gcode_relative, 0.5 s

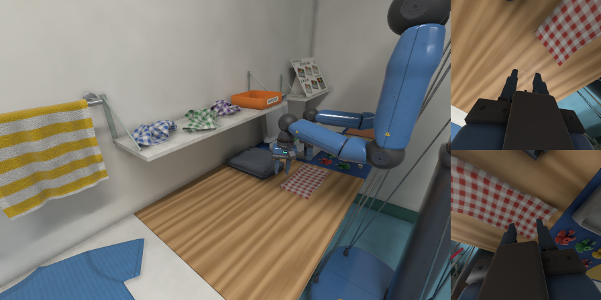R 412 -95 885, -3 1 -100, 58 -81 -3, 43. L 410 197 931, 9 -3 -100, -83 -55 -6, 34. Base. Camera 25 942 1408, 63 -66 -41, -74 -67 -6

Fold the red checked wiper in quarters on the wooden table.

T1 G91 G1 X-34.1 Y40.3 Z2.7 A-0.8 B-1.5 C-15.4 S47.4
T2 G91 G1 X-34.1 Y58.3 Z7.0 A-0.4 B-3.7 C8.9 S38.3
